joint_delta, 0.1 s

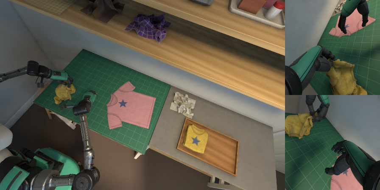R joints 143 69 -98 107 96 -63 16, 601 -237 139, 12 6 -99, 90 41 14, 70, tips 15 4 124, 21 89 125, 4 89 125, -12 89 122, -27 89 109. L joints 128 18 -78 74 93 -74 14, 632 -50 161, 0 -1 -100, -71 71 0, 0, tips 11 -55 118, 24 -54 124, 4 -63 128, -12 -52 122, -28 -54 109. Torso joints 79. Base. Camera 325 -625 1007, 48 9 -87, 39 -91 12

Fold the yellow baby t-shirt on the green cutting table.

R500500500500500500500501t500500500i500500500m500500500r500500500l499502499 L510481506473504490493500t509479487i496517491m501517492r500500500l500500500 B500500500
